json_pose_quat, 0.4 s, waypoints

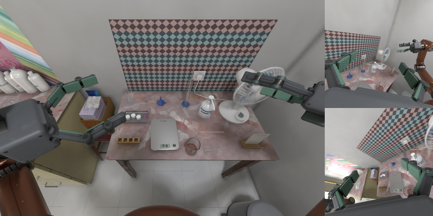R 557 -270 501, 79 51 -34, 26 -79 -56, 138. L 476 127 534, 64 -77 -7, -77 -64 -4, 138. Camera 264 0 749, 63 0 -78, 0 -100 0
{"right": {"position": [0.557, -0.270, 0.501], "rotation": [0.326, -0.819, 0.030, -0.471], "gripper": 0.138}, "left": {"position": [0.476, 0.127, 0.534], "rotation": [0.276, 0.656, -0.323, 0.623], "gripper": 0.138}}

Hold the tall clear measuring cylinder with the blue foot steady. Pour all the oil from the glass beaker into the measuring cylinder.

{"right": {"position": [0.584, -0.266, 0.403], "rotation": [0.180, -0.858, -0.030, -0.480]}, "left": {"position": [0.475, 0.127, 0.534]}}
